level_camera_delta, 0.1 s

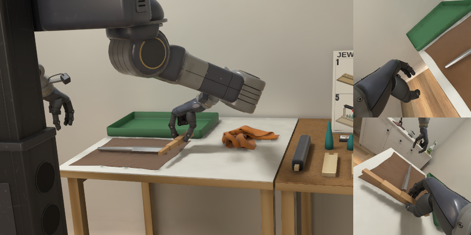R -16 444 1559, -18 98 8, -90 -20 39, 15, tips 15 29 124, 24 59 126, 6 59 126, -10 41 57, -22 41 52. L -409 399 1652, 0 100 0, -33 0 -94, 43, tips 15 -18 124, 24 -76 125, 6 -76 125, -10 -40 66, -21 -39 60. Base. Camera 1281, -2 24 97, 100 7 0

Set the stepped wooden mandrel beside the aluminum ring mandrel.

R488493498500517500485t502520494i498492497m499491496r500500500l500500500 L500500500500500500501t500500500i500501500m500500500r500500499l500500500 B500500500
